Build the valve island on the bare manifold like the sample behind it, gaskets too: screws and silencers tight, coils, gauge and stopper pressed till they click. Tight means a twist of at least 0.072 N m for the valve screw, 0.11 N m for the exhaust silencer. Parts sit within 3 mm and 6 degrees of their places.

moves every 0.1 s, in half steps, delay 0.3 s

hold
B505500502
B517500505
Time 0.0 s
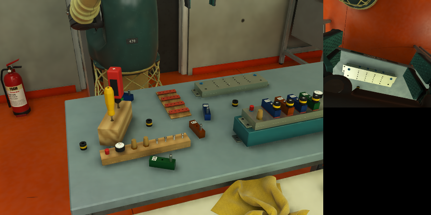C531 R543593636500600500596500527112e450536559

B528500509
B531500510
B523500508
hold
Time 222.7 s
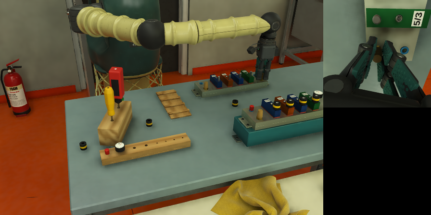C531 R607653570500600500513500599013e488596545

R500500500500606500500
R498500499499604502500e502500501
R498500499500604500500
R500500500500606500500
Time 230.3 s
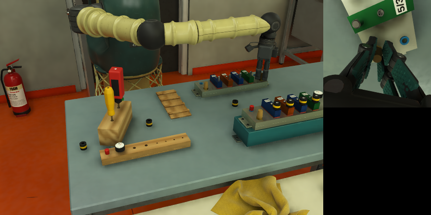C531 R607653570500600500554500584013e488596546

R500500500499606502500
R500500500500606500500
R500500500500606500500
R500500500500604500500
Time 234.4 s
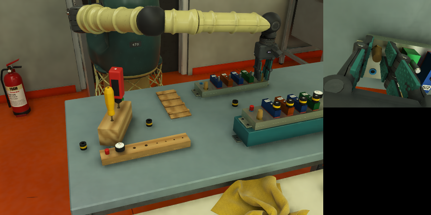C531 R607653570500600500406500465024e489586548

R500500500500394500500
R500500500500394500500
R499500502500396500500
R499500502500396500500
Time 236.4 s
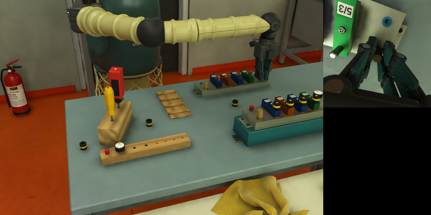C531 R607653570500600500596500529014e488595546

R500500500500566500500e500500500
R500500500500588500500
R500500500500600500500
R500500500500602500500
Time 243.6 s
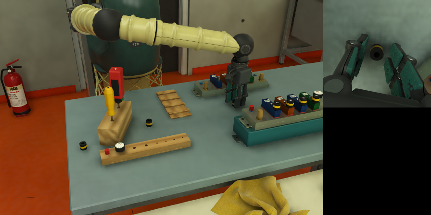C531 R570660529500600500449500586036e452580525

hold
hold
R500488500500492500500
R499474502500480500500
R498466504500458500500
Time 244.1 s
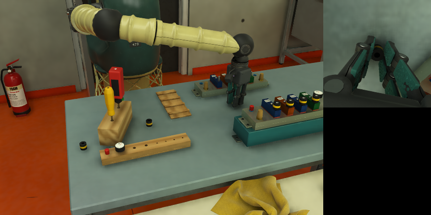C531 R570660529500600500449500586019e452580525

R497468507500438500500
R496472509500428500500e491502496
R496474509500422500500e493508495
R494474508500420500500
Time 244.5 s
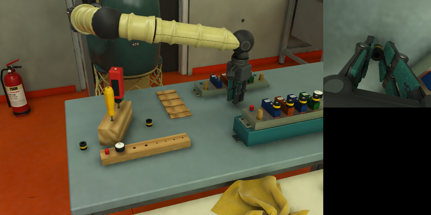C531 R570655530500600500431500572019e451578525

R494476510500422500500
R495480513500422500500
R495482513500422500500
R495482511500422500500
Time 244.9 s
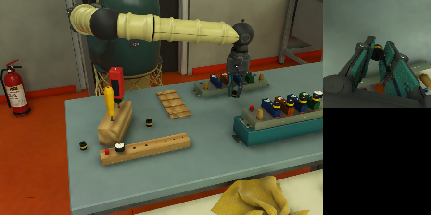C531 R569649532500600500403500522019e449579524

R493482512500422500500
R495482513500420500500e495510496
R495482513500420500500e495512496
R493484512502422501500
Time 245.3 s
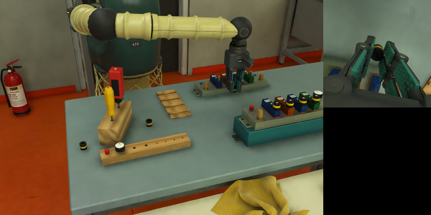C531 R568645534500600500406500465019e448580524

R492484514500422500500
R494486515500420500500
R494486515500420500500
R492486514500422500500
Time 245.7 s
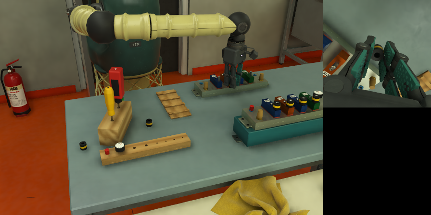C531 R567642537500600500442500419019e446581523

R491488516500422500500
R493488517502422501500e497512497
R493488517502422501500e495512496
R491490516500420500500e497510497
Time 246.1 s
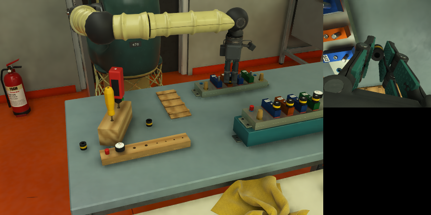C531 R565639540500600500497500400019e445582522

R491488518500420500500e499510497
R492488520500422500500
R492492520500422500500
R489494521500420500500
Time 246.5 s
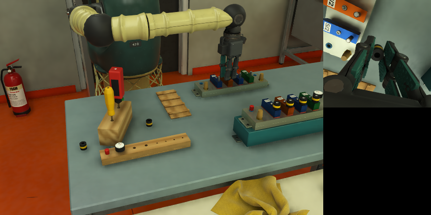C531 R563637544500600500554500416019e444584521

R488492523500422500500
R488494523500422500500
R488498525500424500500e497514497
R488502523500434500500e497514497
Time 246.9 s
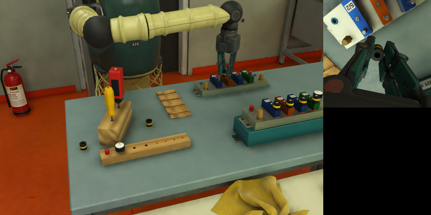C531 R561635548500600500592500460019e443585521

R489504521500444500500e499512497
R491504518499462502500e501512498
R494504515501476503500e498506499
R496504509502488501500e500502500
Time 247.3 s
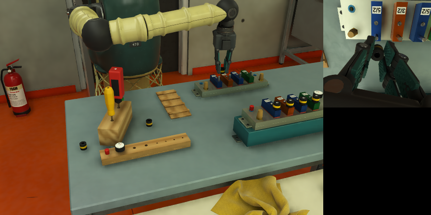C531 R558635553501600500599499512019e442588520

hold
hold
hold
hold
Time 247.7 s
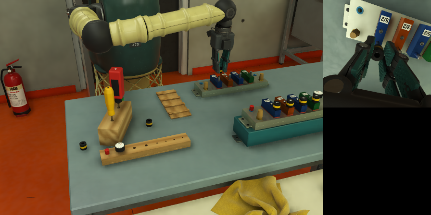C531 R557635556500600500596500527019e442589520

Re497474503
Re493444508
Re494436510
Re495436513
Re496434516
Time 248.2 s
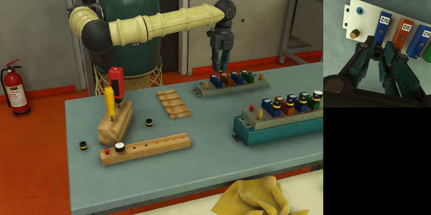C531 R557636556500600500596500527019e442583521

R502498501e497434518
Re499438519
Re499450517
R498498499
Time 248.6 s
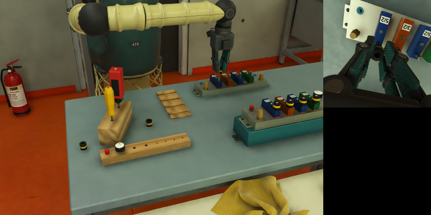C531 R557636556500600500596500527019e441569524

hold
hold
hold
R502512501498500499500
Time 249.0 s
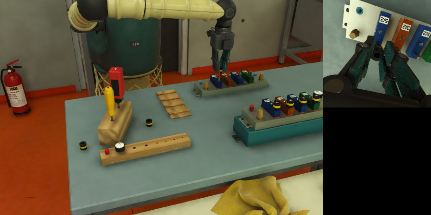C531 R557635556500600500596500527019e441563526

R504524502
R502532501
R500534500
R500528500
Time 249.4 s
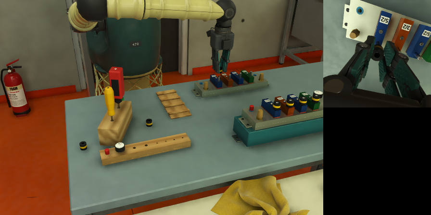C531 R557638556500600500596500527019e441564526

R500520500
R500514500
R500514500
R500514500
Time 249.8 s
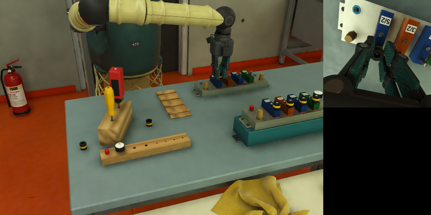C531 R557643556500600500596500527019e442567525

R500514500
R500520500
R502524501500500500500
R502526501
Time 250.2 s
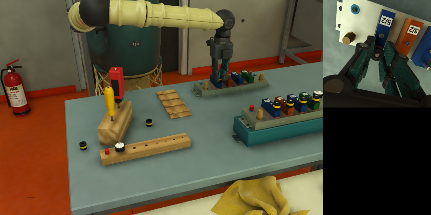C531 R557645556500600500596500527019e442567525

R502524501
hold
hold
R502514501
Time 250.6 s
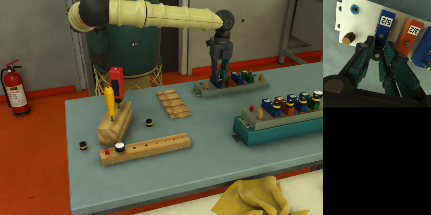C531 R557646556501600499596500527019e442568525

R502504501
R502498501
R502494501
hold
hold
R502494501500500500511
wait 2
